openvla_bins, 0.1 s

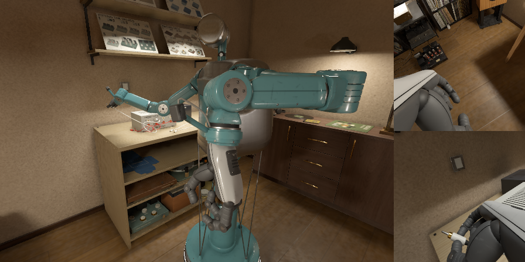R -609 -165 1365, -81 49 32, 20 -28 94, 2, tips 18 34 106, 18 56 108, 7 45 63. L 1 149 361, -51 74 43, -57 -67 48, 13, tips 17 -27 106, 17 -66 108, 6 -44 74. Base. Camera 1276, 1 -96 -29

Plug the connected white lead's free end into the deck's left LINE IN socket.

121 111 122 129 127 133 0 128 128 128 128 128 128 128 128 128 128 128 128 128 128 128 34 128 128 128 128 128 128 128 128 128 128 128 128
